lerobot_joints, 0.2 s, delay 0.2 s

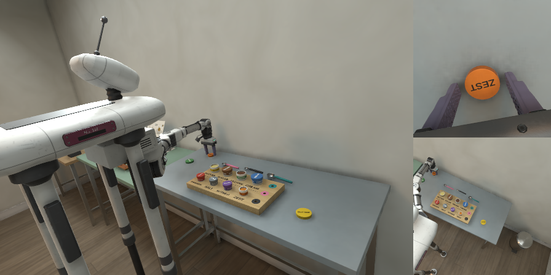R joints -46 88 91 45 -91 -87 1, 877 273 20, 1 -1 -100, 0 100 -1, 63. Torso joints 667. Base. Camera -228 -841 649, 67 68 -31, 67 -73 -16
{"j1.pos": -45.9, "j2.pos": 88.3, "j3.pos": 91.2, "j4.pos": 44.8, "j5.pos": -90.5, "j6.pos": -87.5, "j7.pos": 1.0, "grip.pos": 58, "t1.pos": 667.1, "forward.pos": 0.0, "left.pos": 0.0, "turn_left.pos": 0.0}

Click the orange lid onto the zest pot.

{"j1.pos": -45.9, "j2.pos": 87.9, "j3.pos": 91.3, "j4.pos": 44.5, "j5.pos": -90.3, "j6.pos": -87.2, "j7.pos": 1.1, "grip.pos": 32, "t1.pos": 667.1, "forward.pos": -0.1, "left.pos": -0.2, "turn_left.pos": 0.0}
